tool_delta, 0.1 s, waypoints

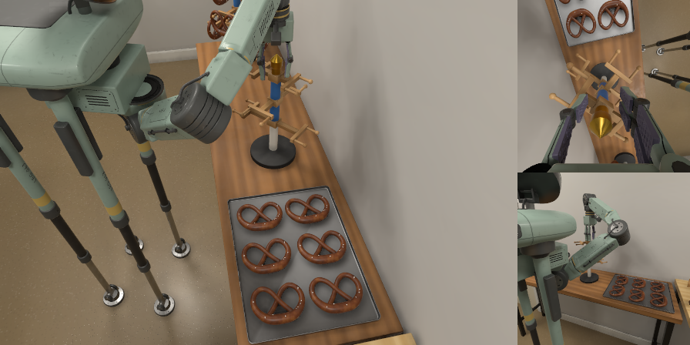R 42 528 841, 2 100 0, -100 2 3, 52. Base. Camera 871, 0 74 67, 100 0 0

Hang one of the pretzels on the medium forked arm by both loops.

R530499500509505487477 B500500500
